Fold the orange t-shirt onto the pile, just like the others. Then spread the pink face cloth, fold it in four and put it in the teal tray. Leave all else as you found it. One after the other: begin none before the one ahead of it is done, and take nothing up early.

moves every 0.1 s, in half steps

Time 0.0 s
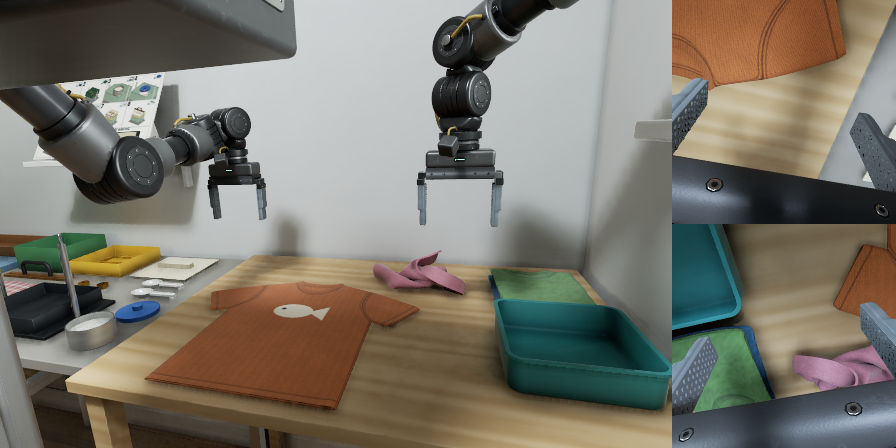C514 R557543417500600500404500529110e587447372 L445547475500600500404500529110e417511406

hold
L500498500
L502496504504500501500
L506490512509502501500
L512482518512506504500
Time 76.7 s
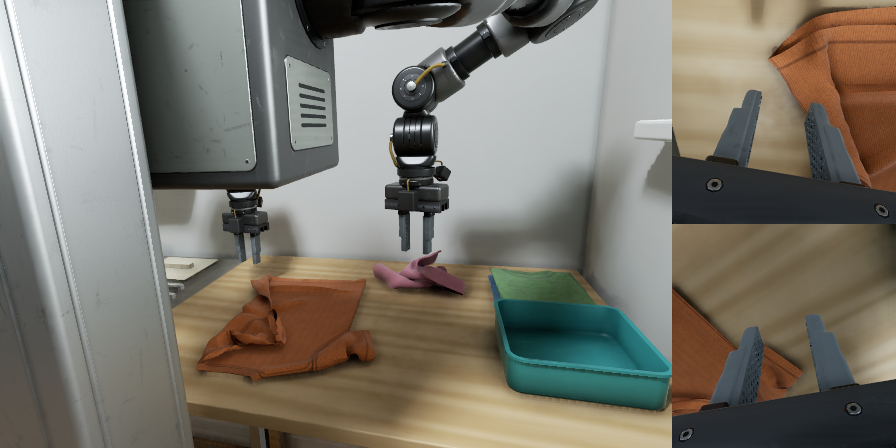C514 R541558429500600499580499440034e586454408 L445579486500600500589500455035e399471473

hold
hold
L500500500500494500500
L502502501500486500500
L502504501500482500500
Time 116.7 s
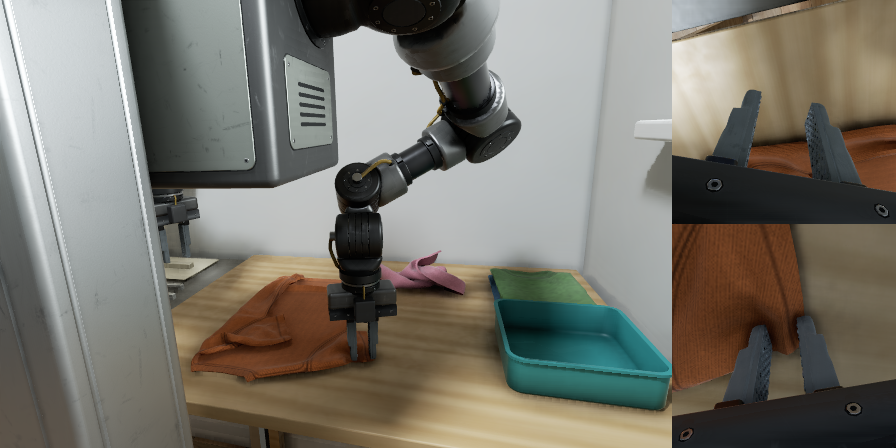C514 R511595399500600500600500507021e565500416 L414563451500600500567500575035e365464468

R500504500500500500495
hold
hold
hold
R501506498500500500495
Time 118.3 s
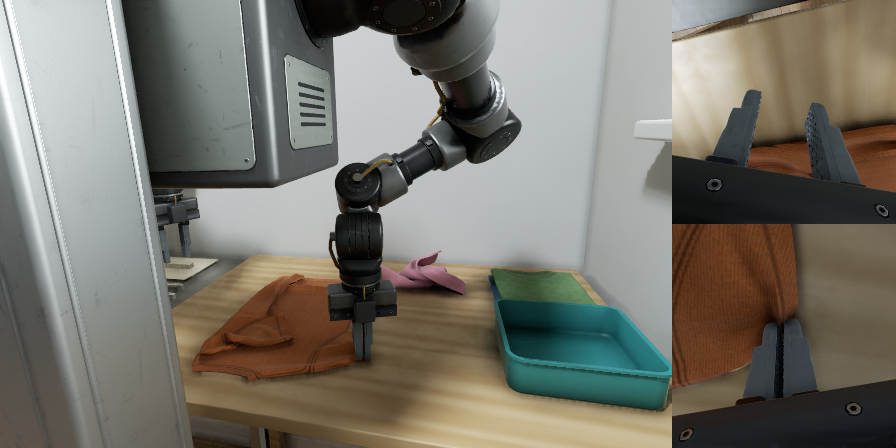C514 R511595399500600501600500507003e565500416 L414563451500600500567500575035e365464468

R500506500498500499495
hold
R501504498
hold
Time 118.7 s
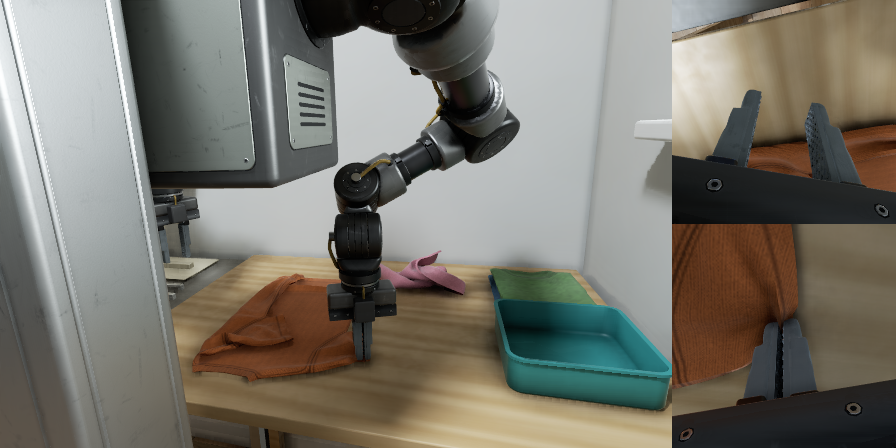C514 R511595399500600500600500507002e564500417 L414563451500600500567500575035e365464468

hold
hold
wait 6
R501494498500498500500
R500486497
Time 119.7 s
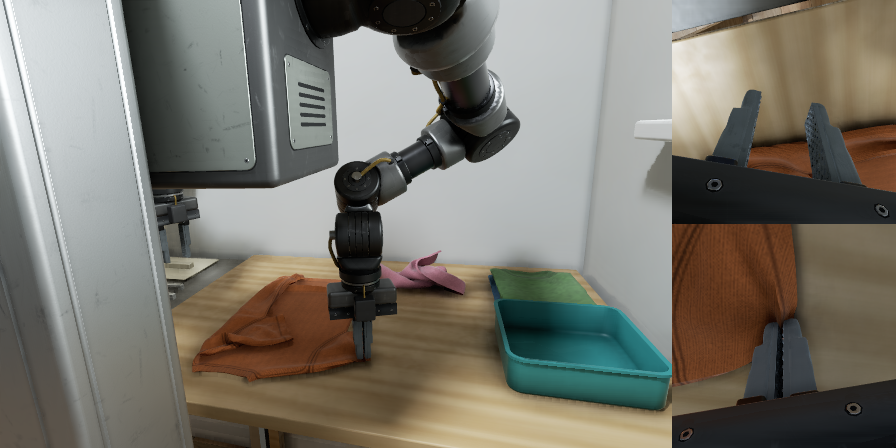C514 R511594399500600500600500508002e565499417 L414563451500600500567500575035e365464468

R500480497500496500500
R500476497
R497476498500496500500
R498476499500496500500
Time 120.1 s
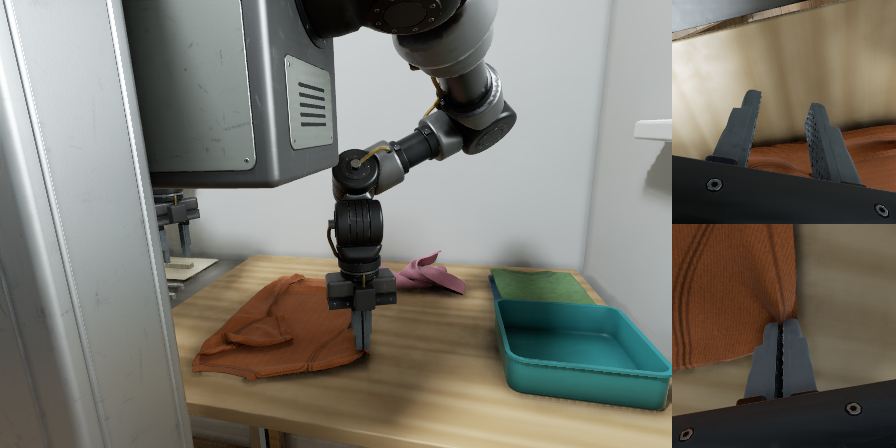C514 R511589398500600500599500511002e564496419 L414563451500600500567500575035e365464468

R498476499
R498476499
R494474501
R490474503498504499500
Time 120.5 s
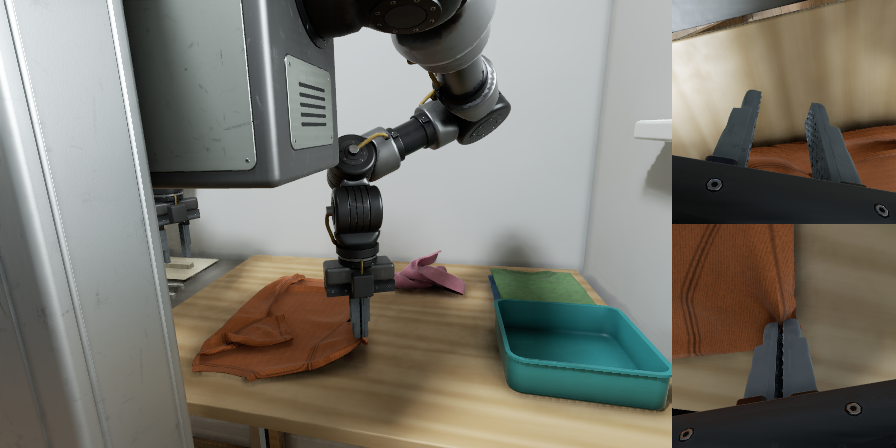C514 R510584398500600500599500511002e562492421 L414563451500600500567500575035e365464468

R485474504498506499500
R481474506500506500500
R477474508500506500500
R473476508500508500500
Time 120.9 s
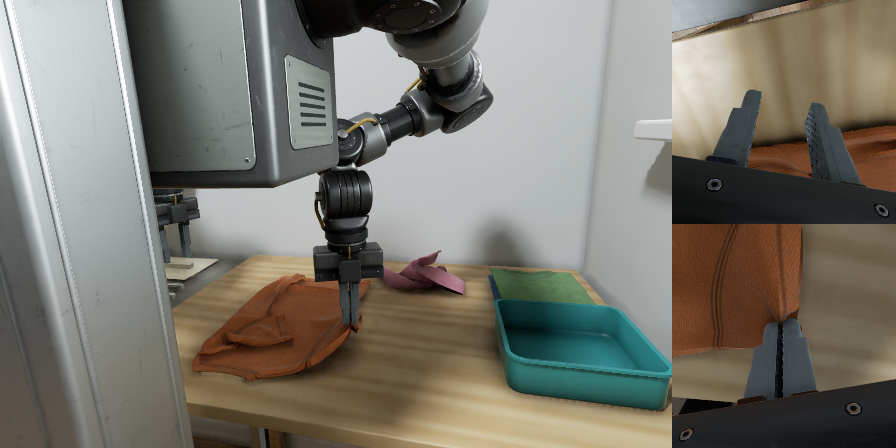C514 R506578400500600500600500506002e557487425 L414563451500600500567500575035e365464468

R473478508500508500500
R474478509500508500500
R471480509500510500500
R471484509500512500500e466478517
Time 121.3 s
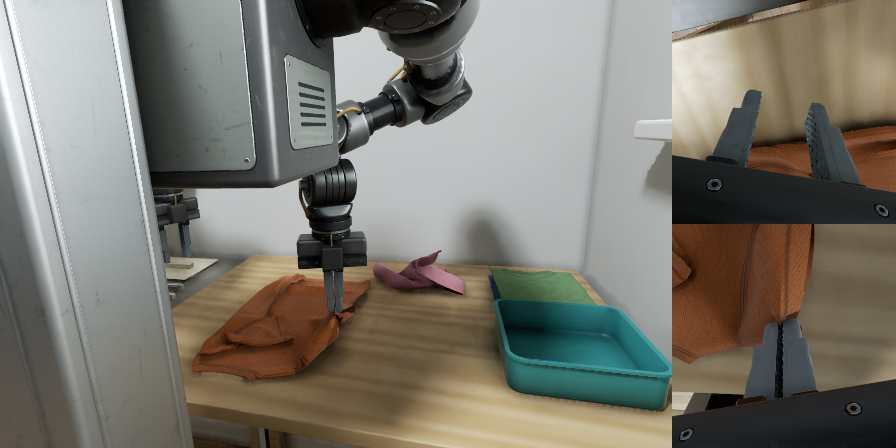C514 R499573402500600500600500499002e549483429 L414563451500600500567500575035e365464468

R471484509500512500500e457466519
R469484510500514500500e456460520
R466484510500514500500e458466517
R466486510500514500500e460478511
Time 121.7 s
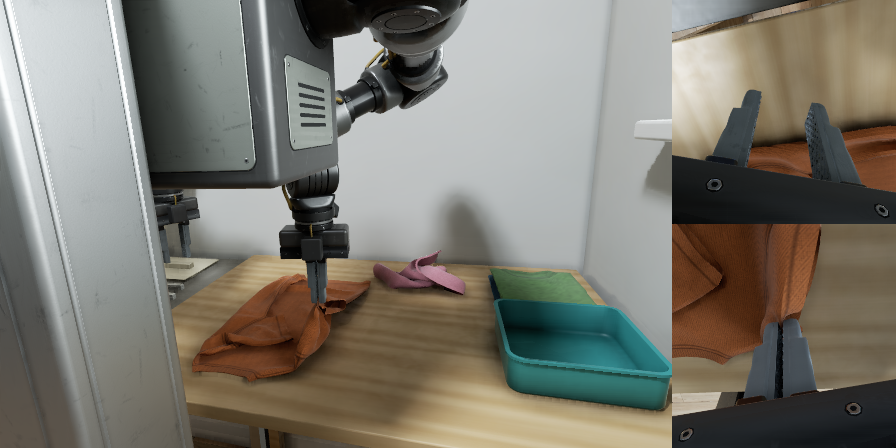C514 R492570404500600500599500488002e540475433 L414563451500600500567500575035e365464468

R466490510500514500500
R469492510500514500500
R469496510500514500500
R466500510499514502500
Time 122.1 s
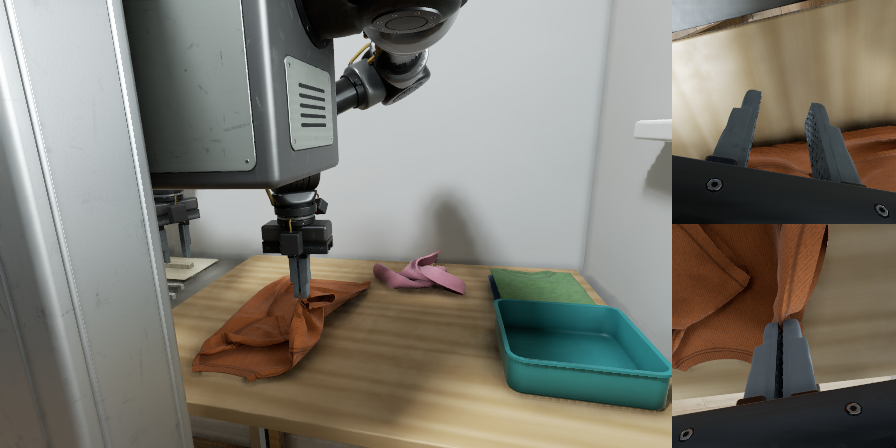C514 R485569406500600500597500478002e532473435 L414563451500600500567500575035e365464468

R467502511500514500500
R469500510500514500500
R469500510502516501500
R470502508502516501500
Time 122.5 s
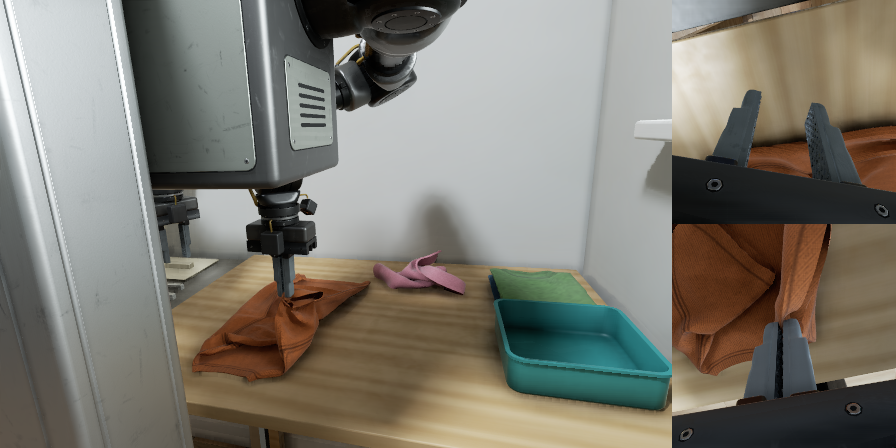C514 R478569409500600500594500466002e527474435 L414563451500600500567500575035e365464468

R470504508500514500500
R469504510500514500500
R469502510500514500500
R470502508500514500500
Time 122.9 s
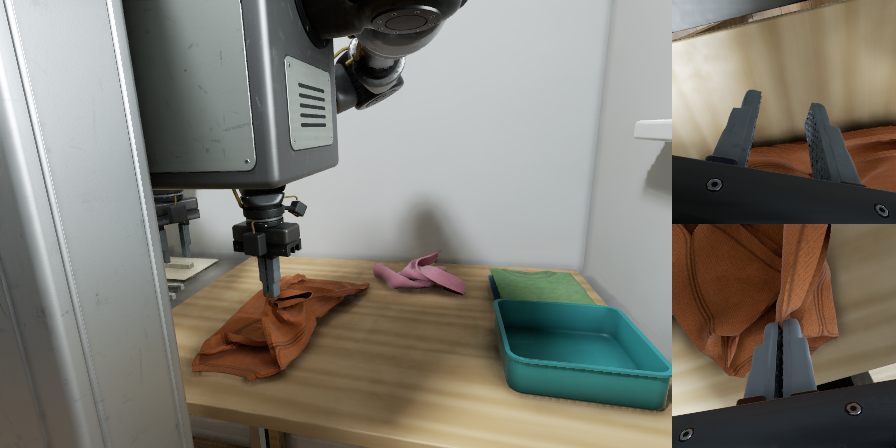C514 R471570411500600500590500457002e521475435 L414563451500600500567500575035e365464468

R471506509500514500500
R471508509500514503500
R471510509500512503500
R473514508502512501500
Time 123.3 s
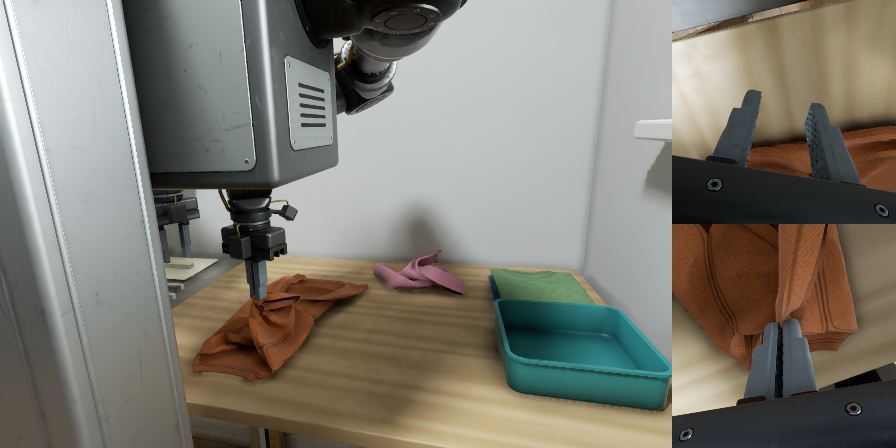C514 R465572413499600500585501448002e516477435 L414563451500600500567500575035e365464468

R473516508502514501500
R474516509500512500500
R477516508500512500500
R477518505500512503500
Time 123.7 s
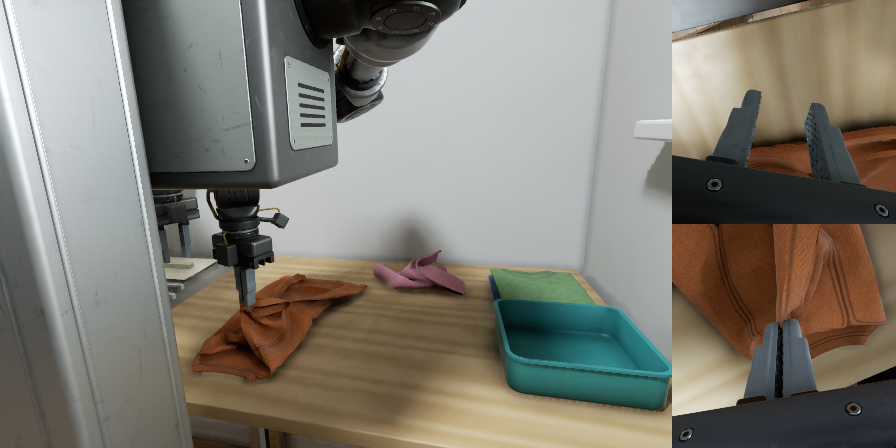C514 R459575414499600500580501440002e512481434 L414563451500600500567500575035e365464468

R479518505500512503500
R481518506502510501500
R482520504502510501500
R484520506500510503500
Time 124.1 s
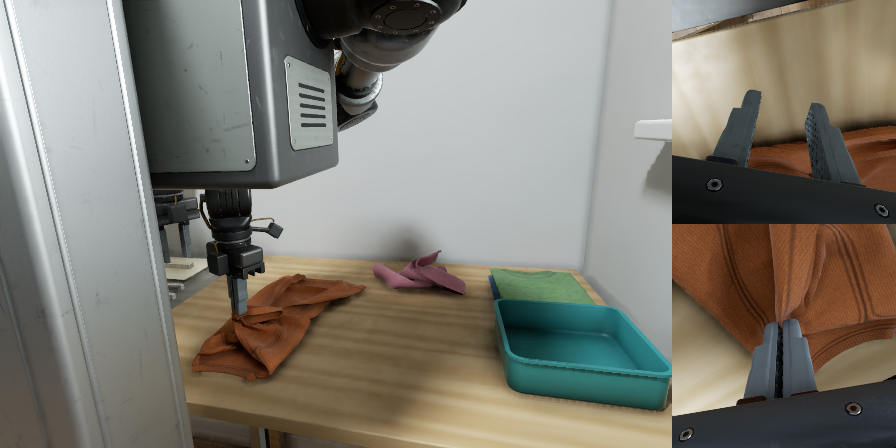C514 R455580416497600501575503434002e509485433 L414563451500600500567500575035e365464468

R485520507500508503500
R487520505500508503500
R488520504500508503500
R489520502500506503500
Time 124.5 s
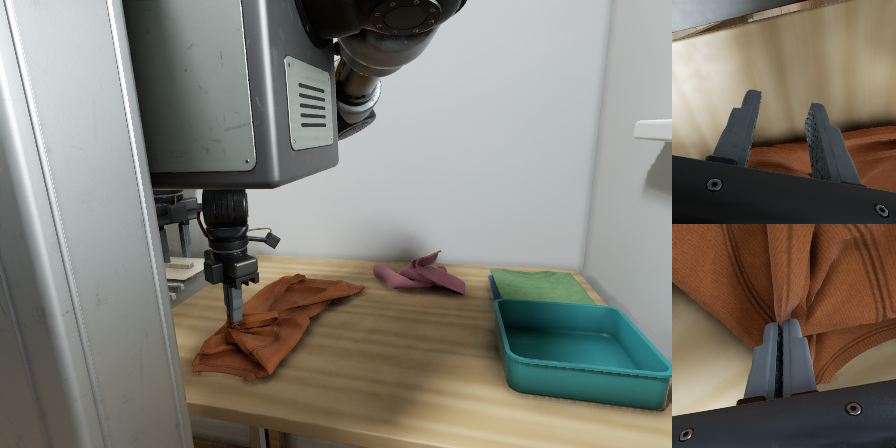C514 R452584417496600501571504430002e508489432 L414563451500600500567500575035e365464468

R490520503500506503500
R490518503500506503500
R494512501
R500504500500502500500
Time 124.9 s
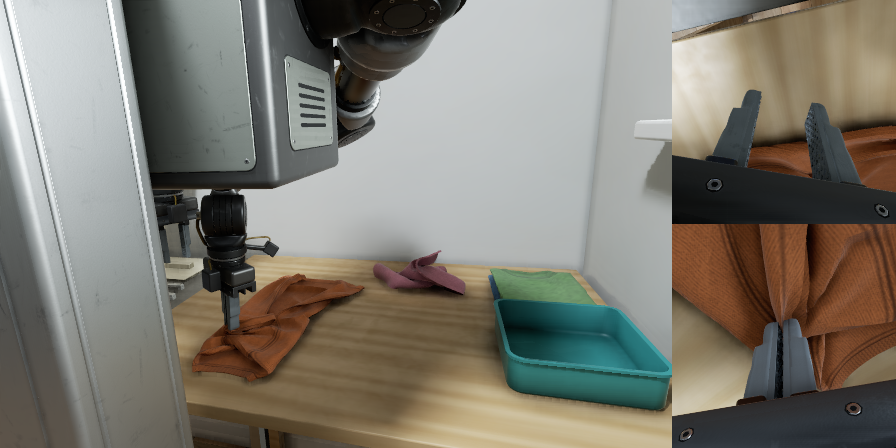C514 R450588417494600501569505428002e507492431 L414563451500600500567500575035e365464468

hold
R500498500
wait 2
R498504499e502512497
R497506500e505522493
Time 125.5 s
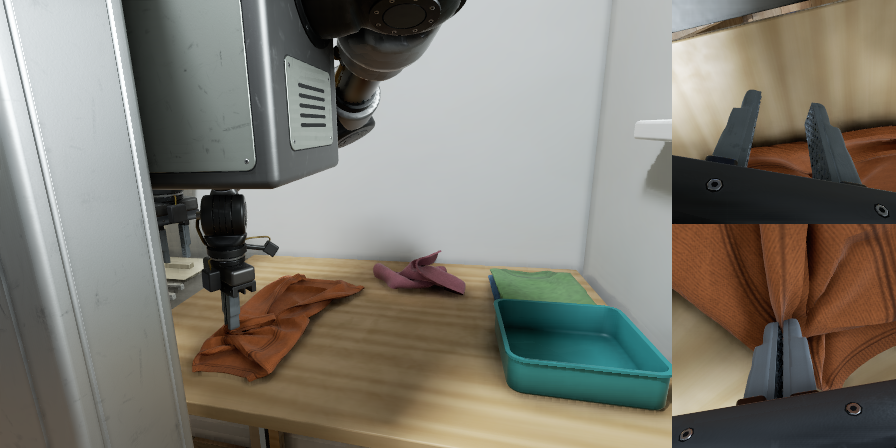C514 R450588417495600501568505427002e507493430 L414563451500600500567500575035e365464468

R497508500e503524492
R500512500e503520492
R498512499e500516493
R498510499
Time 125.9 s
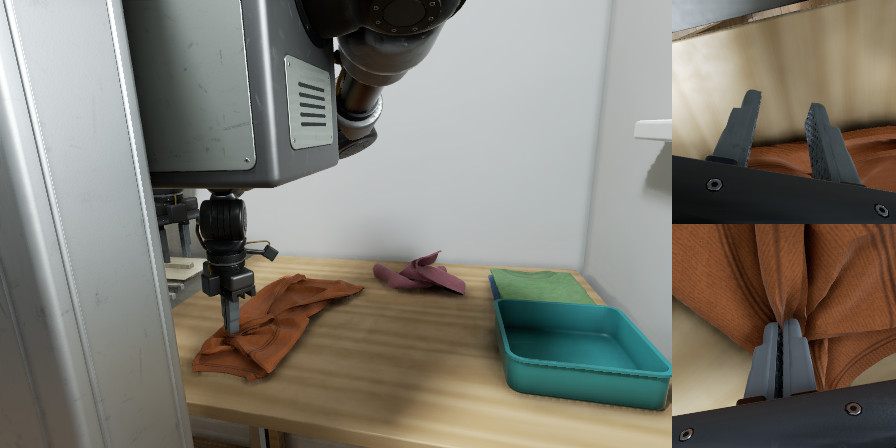C514 R450590417495600501568505427002e508497429 L414563451500600500567500575035e365464468

R497508500
R497508500501500498510
R498504499501500498508
R500502500500500500500
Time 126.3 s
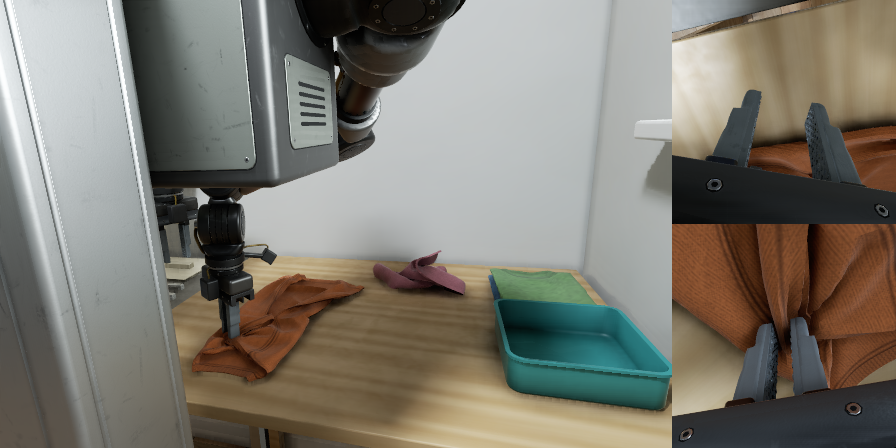C514 R449592417495600502569504427012e507498428 L414563451500600500567500575035e365464468

R500500500500500500497
hold
hold
R500500500500500500512
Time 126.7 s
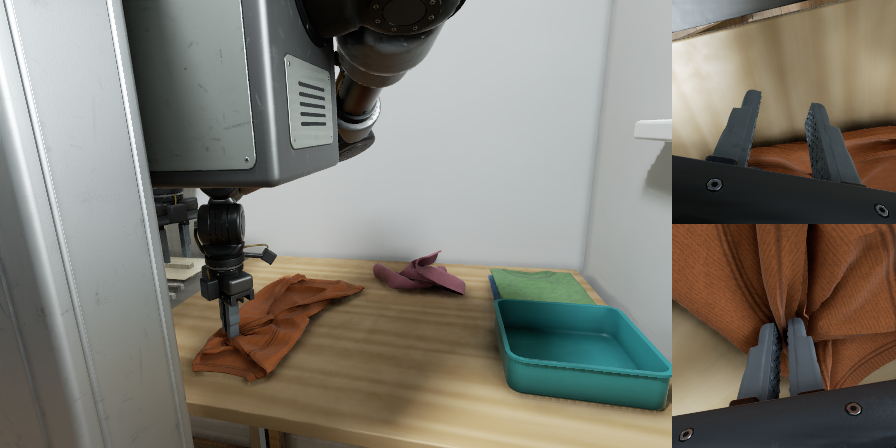C514 R449592417495600502569504427008e507498428 L414563451500600500567500575035e365464468

R499500502
R497500505499500502518
R495498504
R498496503500500500500
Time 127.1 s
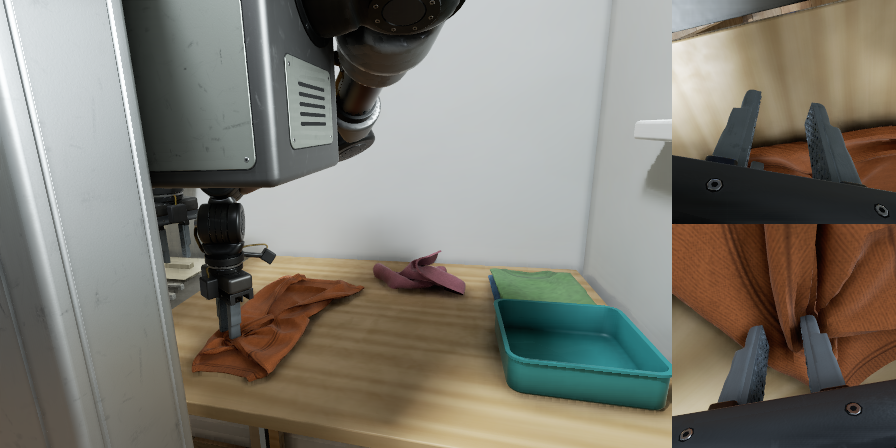C514 R449591418495600501569504427026e507498428 L414563451500600500567500575035e365464468

R498486503
R499476502
R502468501
R505468503
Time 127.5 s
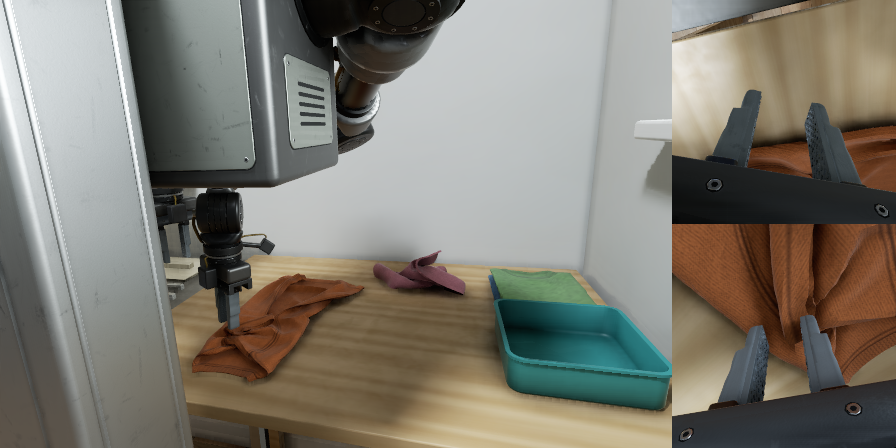C514 R449586419495600502569505427026e507495429 L414563451500600500567500575035e365464468

R504472505
R505478506
R508482506
R510484507501500498503
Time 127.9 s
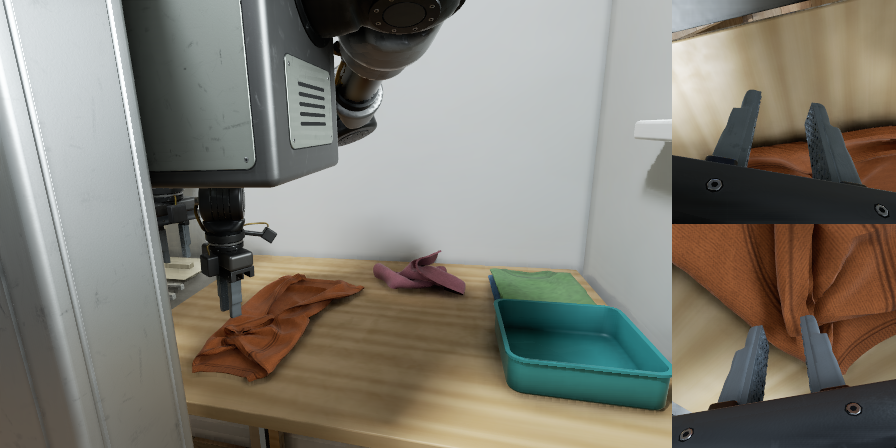C514 R450581420495600502569504427026e508492431 L414563451500600500567500575035e365464468

R516484512500500497500
R521486515
R524488517
R531486519
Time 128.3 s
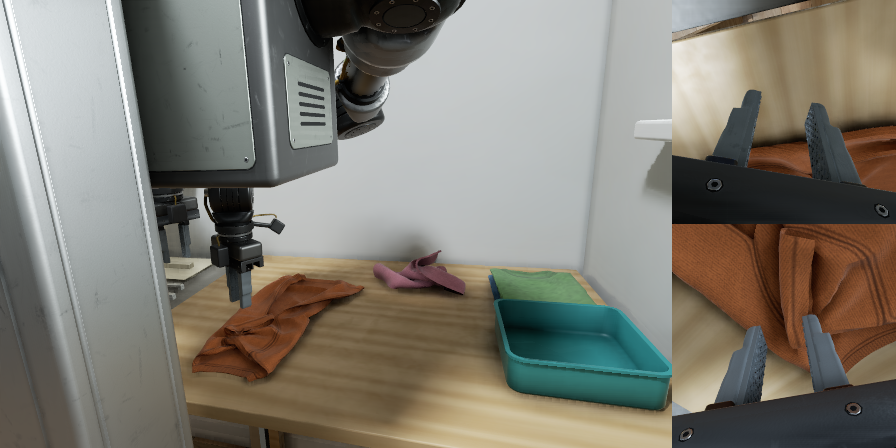C514 R455578424496600501569504427029e512489432 L414563451500600500567500575035e365464468

R535486523500500497500
R539488525e530470509
R542490527e536470508
R546490528498500499500e541478505
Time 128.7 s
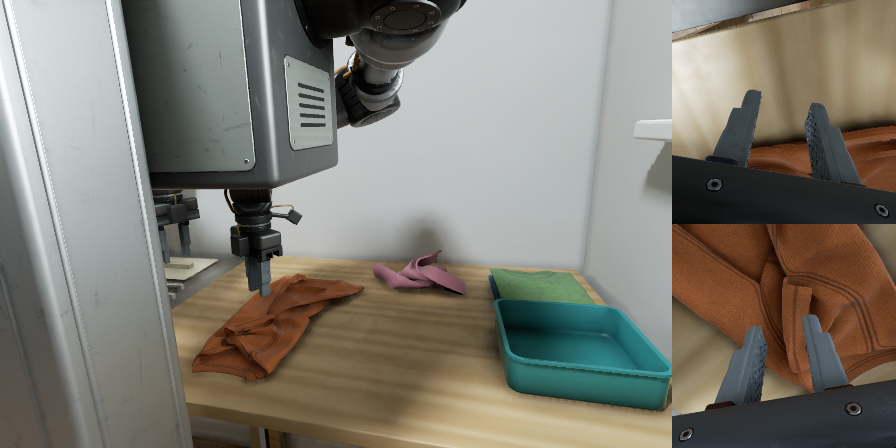C514 R464575429498600501569502427029e520483434 L414563451500600500567500575035e365464468

R548490529
R550492530500500497500
R550494530
R548496532500500497503
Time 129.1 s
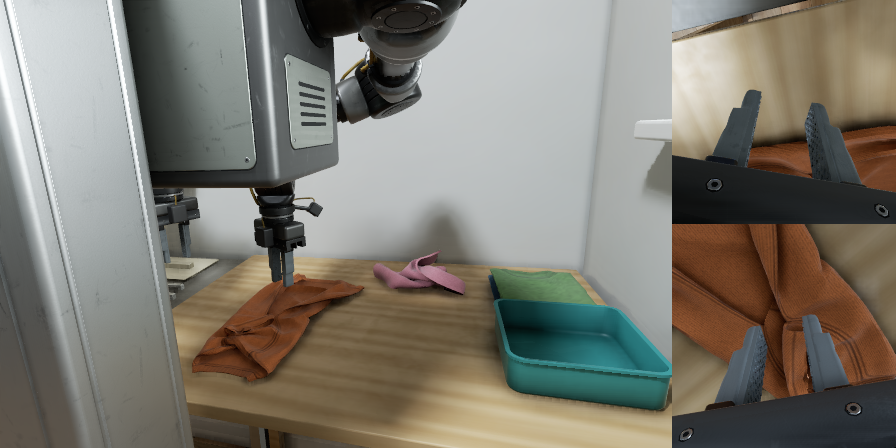C514 R475574436499600500569501427029e529480434 L414563451500600500567500575035e365464468

R545496530
R544498528
R541500529
R539500528
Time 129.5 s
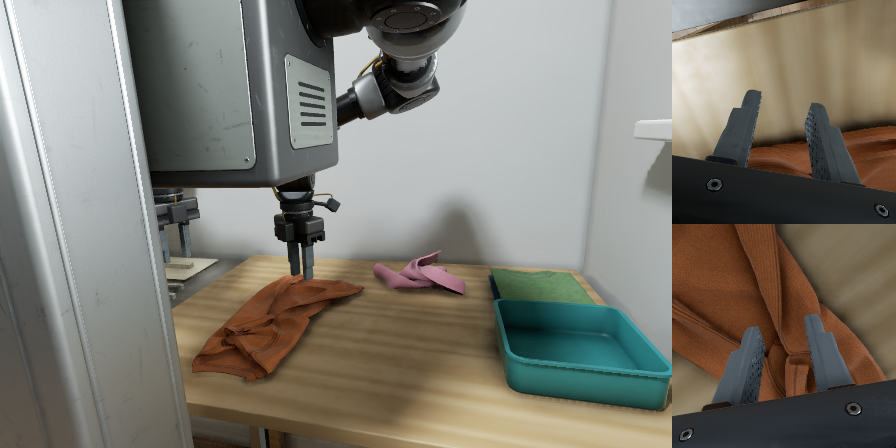C514 R484573443500600500569500427032e537478433 L414563451500600500567500575035e365464468

R539500528
R537502527
R536504525
R536504525
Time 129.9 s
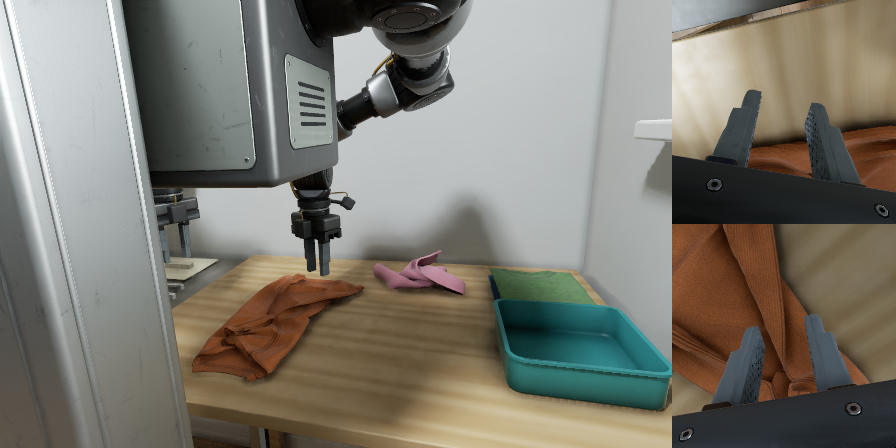C514 R492574449500600500569500427032e543477432 L414563451500600500567500575035e365464468

R534504524
R534506524
R533506523
R530506524
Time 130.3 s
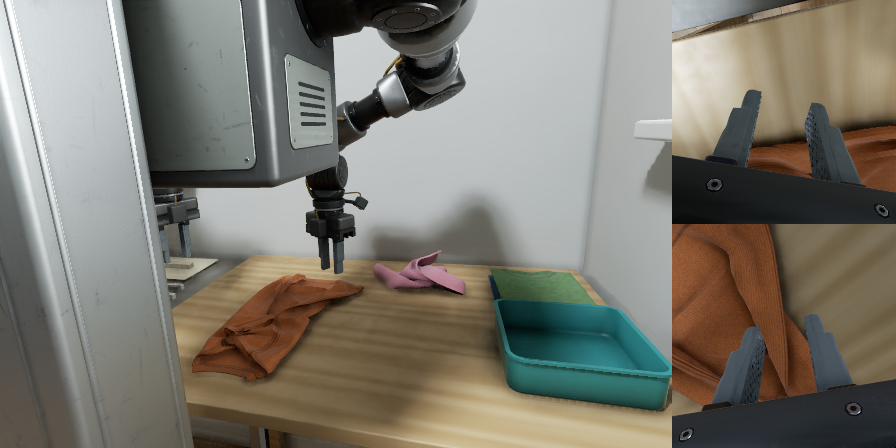C514 R500575454500600500569500427032e547477431 L414563451500600500567500575035e365464468

R531508522
R529508521
R528508520
R528508520
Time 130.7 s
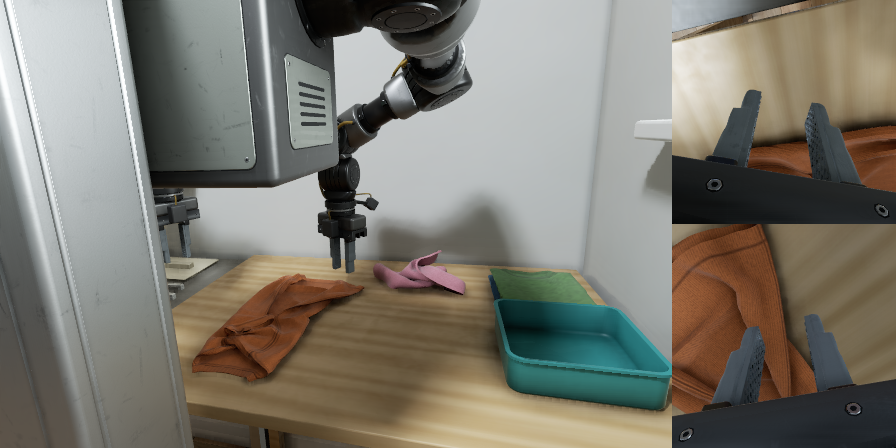C514 R506577459500600500569500427032e550477430 L414563451500600500567500575035e365464468

R526508519
R523508519e503496500
R520508517
R518508516
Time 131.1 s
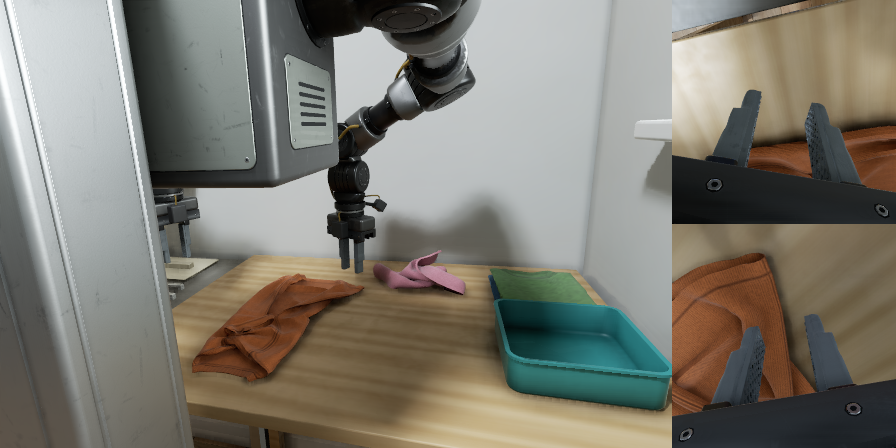C514 R511579463500600500569500427032e551477430 L414563451500600500567500575035e365464468

hold
hold
R500500500
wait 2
R501504506
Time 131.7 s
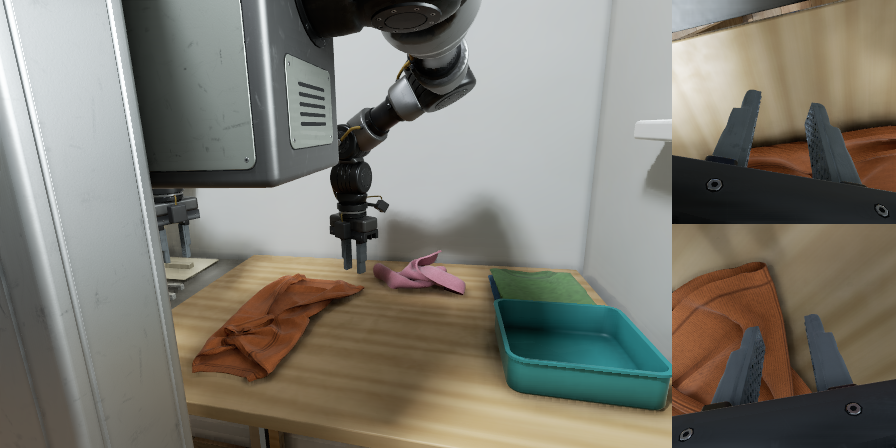C514 R512580463500600500569500427032e551478429 L414563451500600500567500575035e365464468

R499510512500498500500
R500514514
R498518516501498498500
R498520516
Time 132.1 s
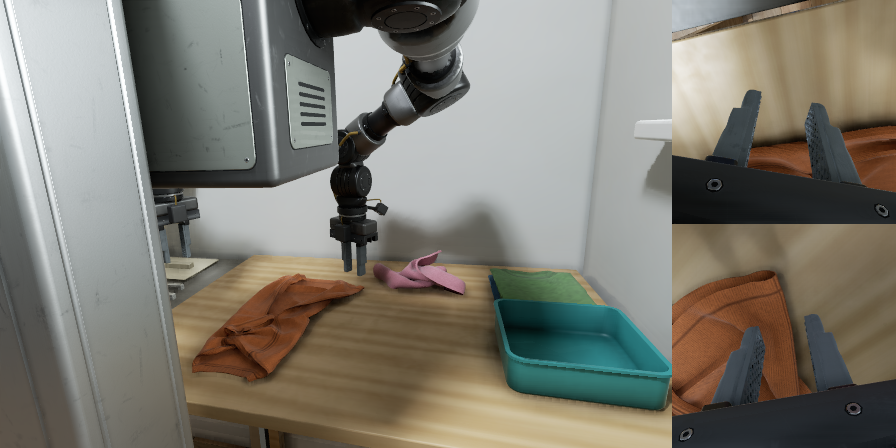C514 R512583466500600500570500428032e548480430 L414563451500600500567500575035e365464468

R500520514500496500500
R501522513
R497524510500498500500
R497524508500498500500
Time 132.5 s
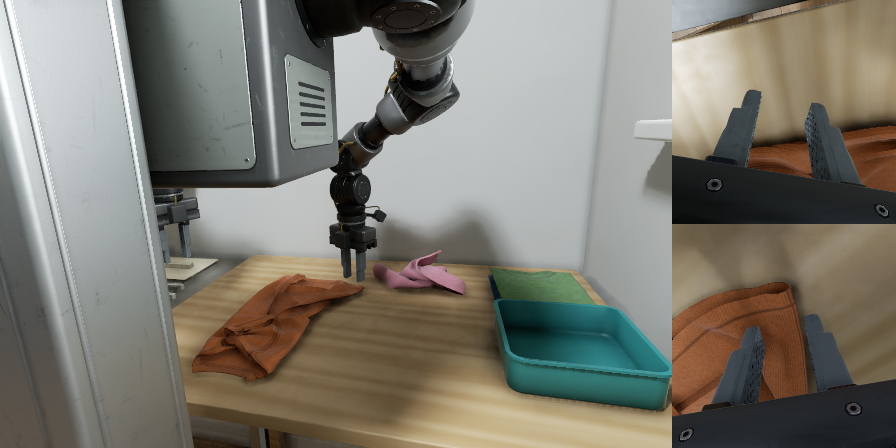C514 R511588469500600500571500430032e544483431 L414563451500600500567500575035e365464468

R500522507
R499520504500498500500
R499516502
R500510500
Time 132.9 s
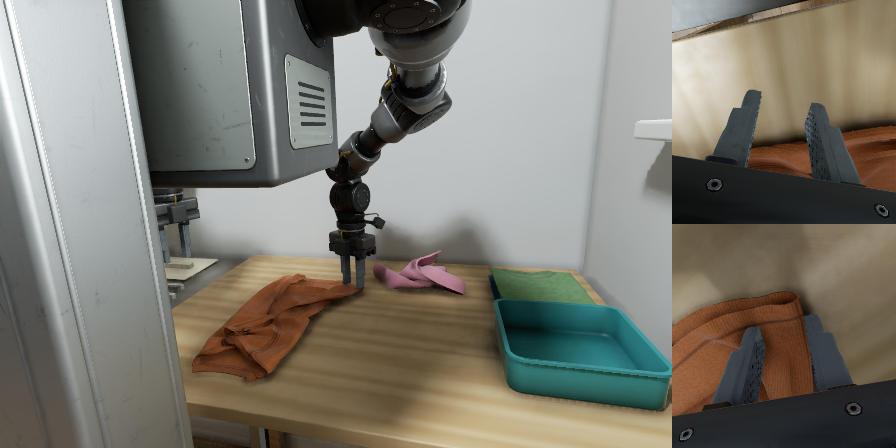C514 R511592470500600500572500431032e541487430 L414563451500600500567500575035e365464468

hold
hold
hold
R500502500
R500504500
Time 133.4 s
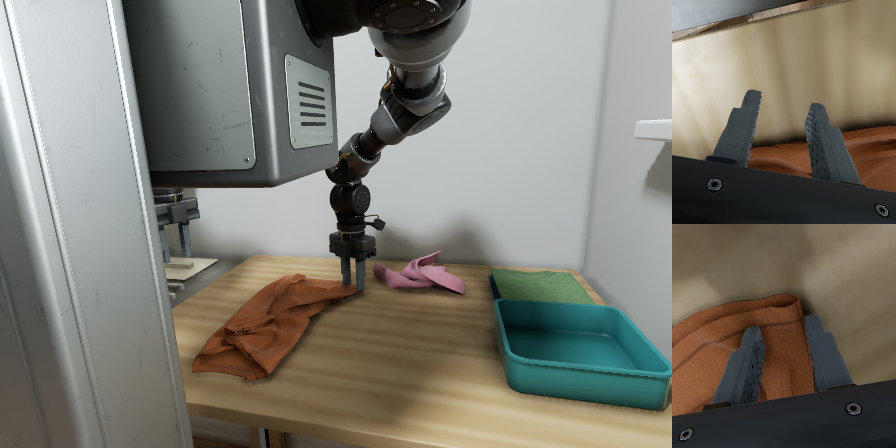C514 R511593470500600500572500431032e541487430 L414563451500600500567500575035e365464468

R500504500
R500504500
R500506500
R501506498
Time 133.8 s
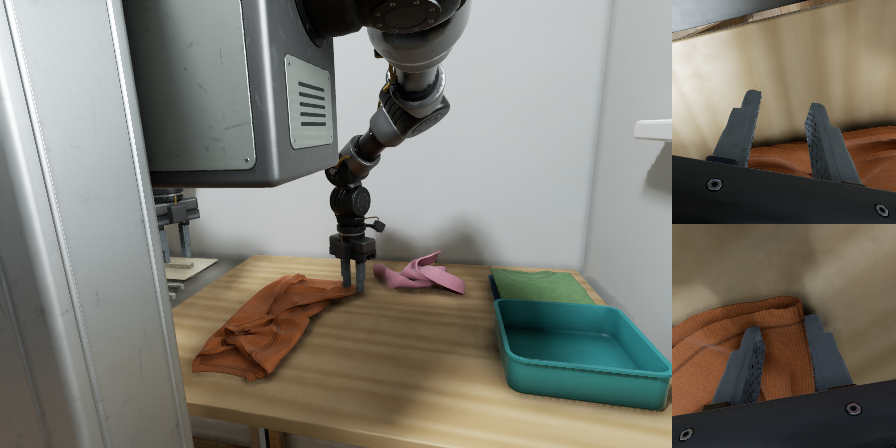C514 R511594470500600500572500431032e540488430 L414563451500600500567500575035e365464468

R501504498
R500504500
R500506500
R500506500
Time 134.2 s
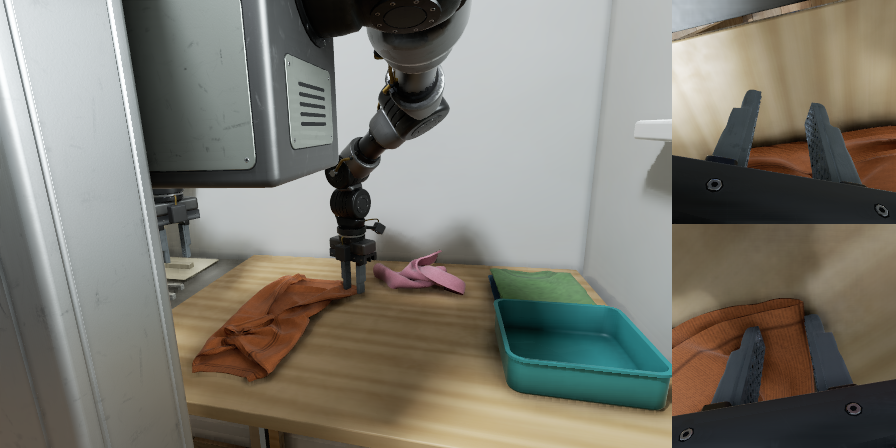C514 R511595470500600500572500431032e540489430 L414563451500600500567500575035e365464468

R500504500
R500506500
hold
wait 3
R500506500500500500493
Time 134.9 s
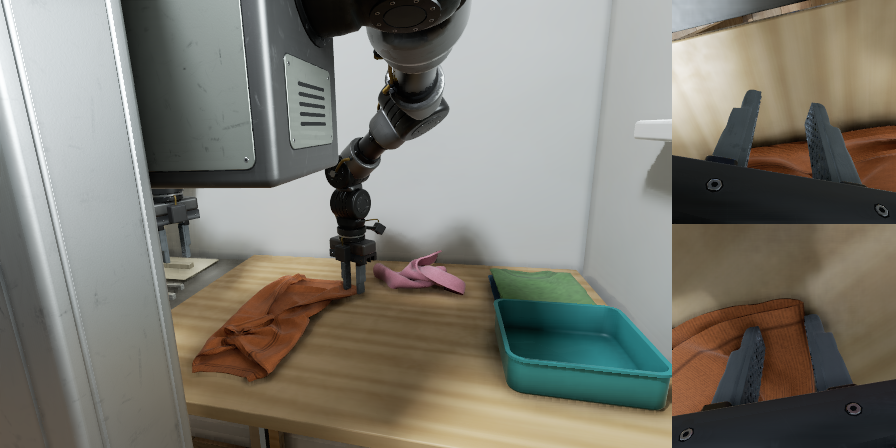C514 R511595470500600500572500431032e540489430 L414563451500600500567500575035e365464468

hold
hold
R501504498
R501506498498500499497
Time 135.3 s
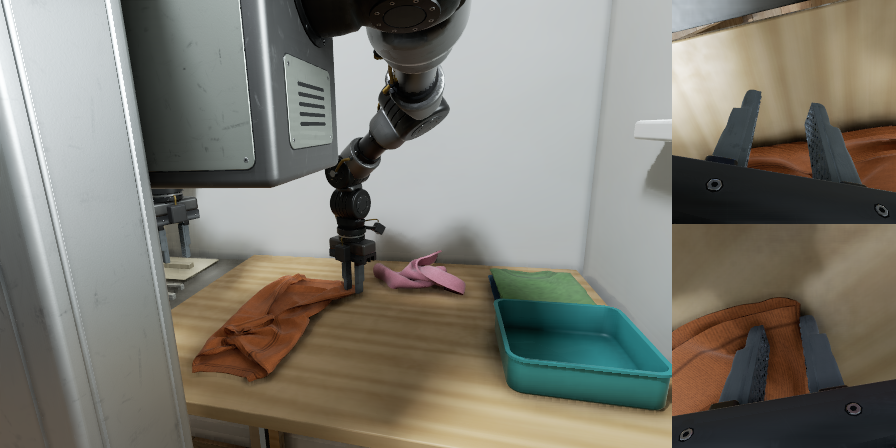C514 R511595471500600500572500431025e540489430 L414563451500600500567500575035e365464468

R501506498498500499496
hold
hold
R502506497500500500495
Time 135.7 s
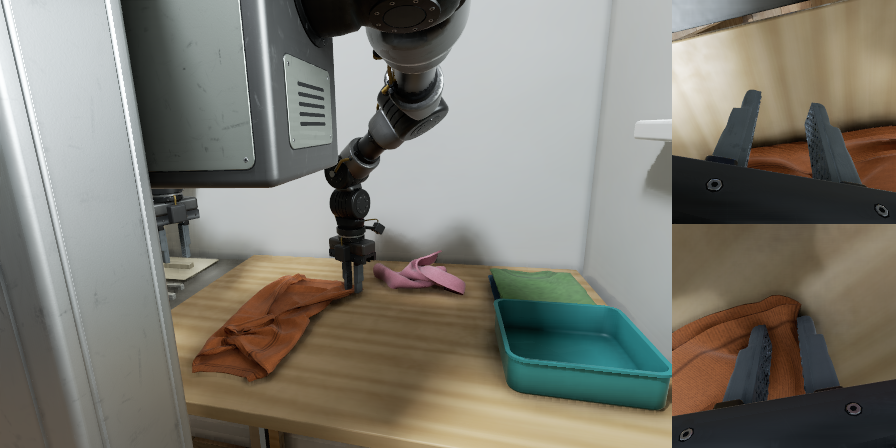C514 R511595471500600500572500431021e539489430 L414563451500600500567500575035e365464468

hold
hold
hold
R501506498498500499495
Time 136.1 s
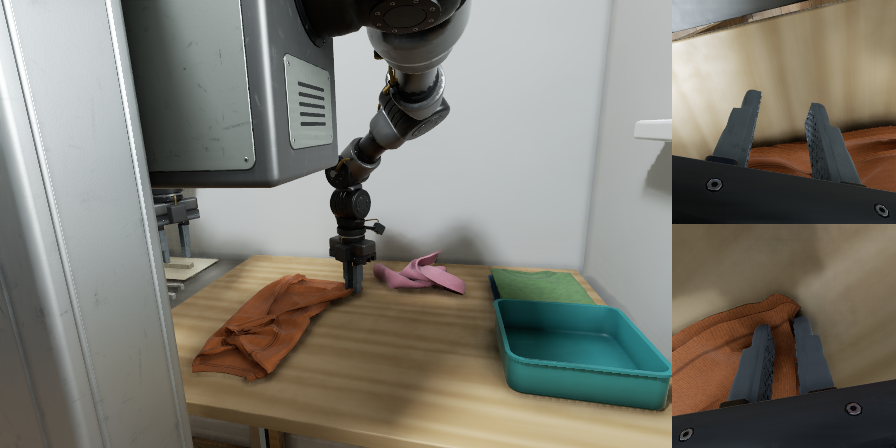C514 R511595471500600501572501431017e540489430 L414563451500600500567500575035e365464468

hold
hold
hold
R502506497500500500497
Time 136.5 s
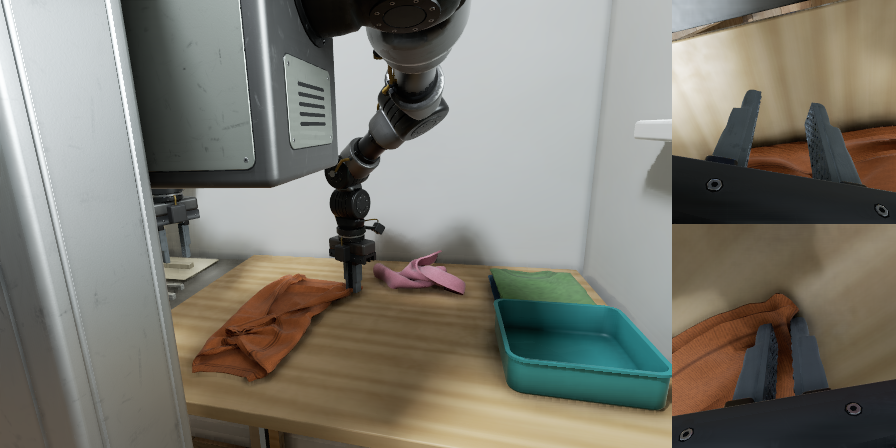C514 R511595471500600500572500431009e540489430 L414563451500600500567500575035e365464468

R502506497500500500505
R501506498498500499490
hold
R501506498500500500504
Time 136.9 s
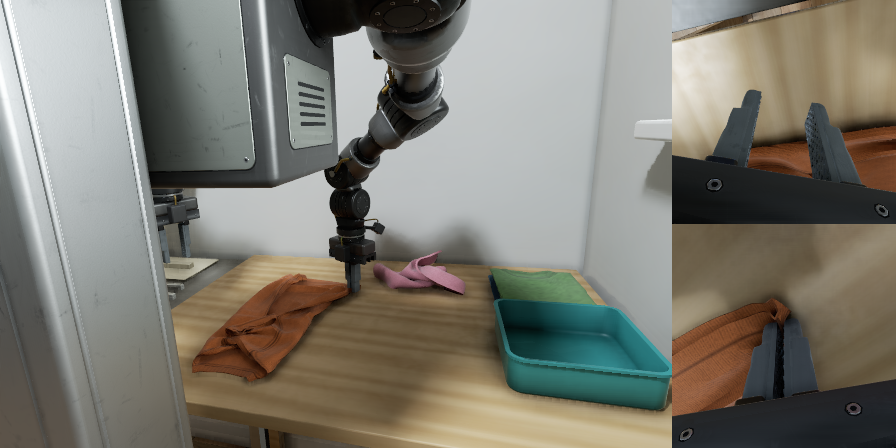C514 R511595471500600500572500431003e539489430 L414563451500600500567500575035e365464468

R501506498500500500500
R501506498500500500495
hold
hold
